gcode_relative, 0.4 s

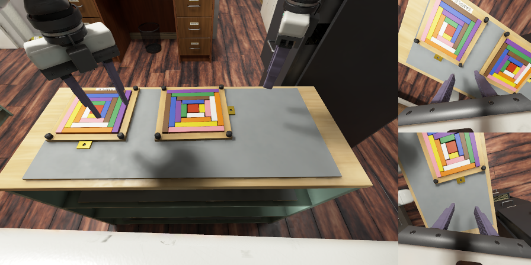R 557 -189 158, 0 0 -100, 94 -34 0, 60. L 433 230 156, 0 0 -100, 65 -76 0, 60. Base. Head 2 55. Camera 142 2 461, 58 2 -82, 3 -100 0

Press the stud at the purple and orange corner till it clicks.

M2
